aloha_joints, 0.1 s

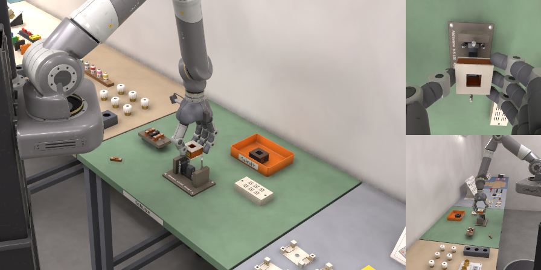R joints -17 47 12 117 -32 22 17, 465 210 127, -1 0 -100, 88 47 -1, 47, tips 0 -36 176, 30 34 178, 0 35 178, -30 33 178. Torso joints 963. Base. Camera 63 -1297 1123, 24 82 -52, 97 -25 4
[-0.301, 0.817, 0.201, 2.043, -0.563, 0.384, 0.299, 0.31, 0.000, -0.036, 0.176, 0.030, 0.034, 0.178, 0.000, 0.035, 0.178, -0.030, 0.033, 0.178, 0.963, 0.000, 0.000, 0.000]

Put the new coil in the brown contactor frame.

[-0.323, 0.875, 0.171, 2.025, -0.564, 0.326, 0.326, 0.21, 0.000, -0.023, 0.173, 0.030, 0.027, 0.177, 0.000, 0.026, 0.176, -0.030, 0.027, 0.177, 0.964, 0.000, 0.000, 0.000]
